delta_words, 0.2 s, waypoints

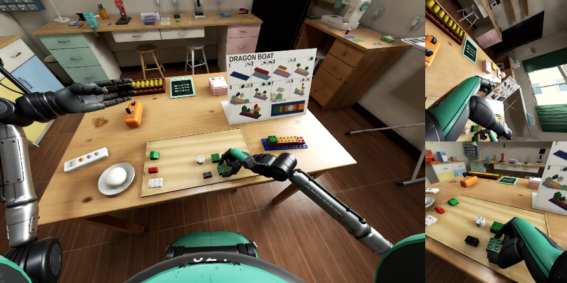R 41 489 244, -55 82 -15, -27 -1 96, 17, tips 15 25 125, 15 69 126, 6 43 74, -10 40 66, -21 39 59. L -254 213 348, 99 -13 3, -2 -37 -93, 96, tips 15 12 123, 21 -106 124, 4 -106 125, -13 -107 122, -28 -104 102. Base. Head -2 44. Camera 512, 0 79 61, 100 0 0

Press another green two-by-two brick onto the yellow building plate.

R right 0 close 17t501515496i502485496m500500499r500500499l501500499 L right 0
